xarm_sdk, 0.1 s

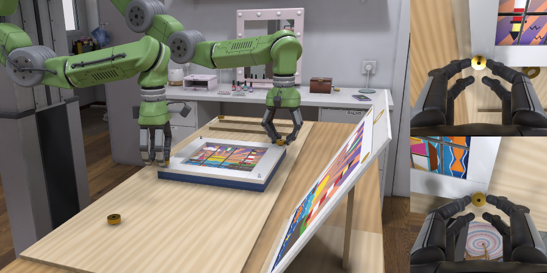R 387 -146 61, 0 0 -100, 21 -98 0, 23, tips 18 -19 146, 18 20 146, -18 14 146, -18 -16 146. L 649 116 59, 0 0 -100, -100 3 0, 22, tips 18 19 146, 18 -19 146, -18 -15 146, -18 14 146. Base. Camera 851 -983 400, -35 89 -29, 93 36 -3
right.set_servo_cartesian([387.4, -146.3, 60.9, 179.9, 0.0, 12.4])
right.set_gripper_position(158)
right.move_thumb(18.2, -19.1, 146.4)
right.move_index(18.4, 20.3, 146.5)
right.move_middle(-18.4, 14.3, 146.3)
right.move_ring(-18.4, -15.5, 146.0)
left.set_servo_cartesian([648.9, 116.3, 59.3, -179.9, 0.2, -92.0])
left.set_gripper_position(148)
left.move_thumb(17.9, 18.6, 146.5)
left.move_index(18.4, -19.3, 146.4)
left.move_middle(-18.4, -14.9, 145.8)
left.move_ring(-18.4, 14.1, 145.7)
base.move(0.0, 0.0, 0.0)

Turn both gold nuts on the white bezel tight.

right.set_servo_cartesian([387.0, -147.0, 60.3, 179.9, 0.0, 12.2])
right.set_gripper_position(28)
right.move_thumb(18.2, 3.9, 136.4)
right.move_index(18.4, -11.7, 131.5)
right.move_middle(-18.4, -12.7, 131.3)
right.move_ring(-18.4, 11.5, 132.0)
left.set_servo_cartesian([648.7, 116.4, 59.0, -179.9, 0.2, -92.1])
left.set_gripper_position(29)
left.move_thumb(18.9, -6.4, 134.5)
left.move_index(18.4, 14.7, 128.4)
left.move_middle(-18.4, 14.1, 128.8)
left.move_ring(-18.4, -15.9, 128.7)
base.move(0.0, 0.1, 0.0)
